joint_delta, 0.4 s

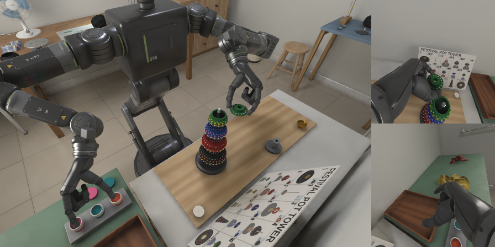R joints 80 89 -97 127 18 -72 157, 447 -463 995, 73 10 -67, 13 -99 0, 58, tips 15 -3 124, 15 97 125, 6 44 74, -10 41 66, -21 39 59. L joints 75 33 -63 121 39 -83 115, 491 12 1117, 26 -64 -72, -93 -37 -1, 31, tips 16 -16 124, 15 -78 125, 6 -45 64, -10 -42 57, -22 -42 52. Torso joints 323. Base. Camera 742 -383 1515, -55 41 -73, 61 79 -1

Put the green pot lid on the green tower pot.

R500500500501500499500501t500500500i500500500m500500500r500500500l500500500 L501458494567490429552485t501493499i501507500m500500500r500500500l500500500 B500500500
